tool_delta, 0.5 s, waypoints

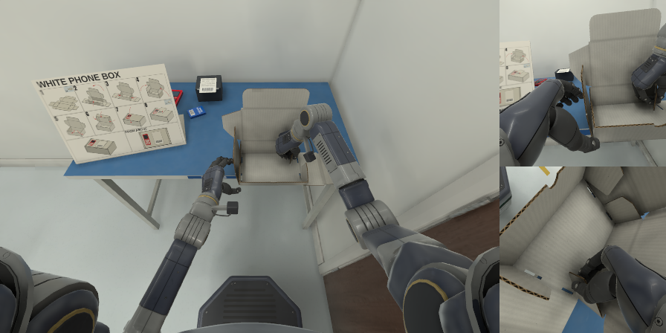R 159 610 476, 41 89 22, -91 39 12, 0, tips 21 39 124, 20 52 124, 6 46 121, -10 43 56, -21 41 50. L -51 561 355, 49 69 54, 27 46 -84, 78, tips 15 0 124, 21 -93 125, 4 -94 125, -13 -94 122, -27 -92 108. Base. Head 0 55. Camera 1445, 0 82 57, 100 0 0

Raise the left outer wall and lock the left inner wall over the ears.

R506504507501504499500t500537479i499483492m499490494r500500500l500499502 L511495513516486489501t500500500i500500501m500500500r500500500l499496498 B500500500 E497499
